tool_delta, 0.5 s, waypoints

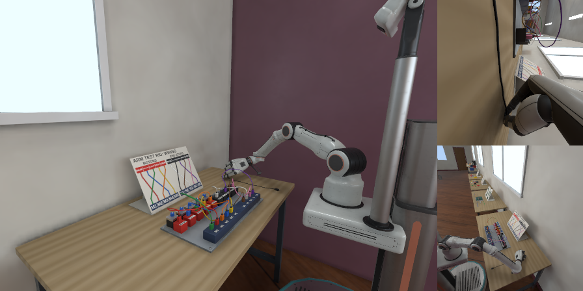R 59 515 1473, -74 57 36, -51 -11 -86, 0, tips 18 53 176, 22 80 179, 9 63 92, -14 58 82, -30 58 74. Base. Camera 533, 0 19 98, 100 -2 0

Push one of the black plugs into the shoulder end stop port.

R389516416500500500500t506524492i505473490m500501497r499503497l500500499 B500500500
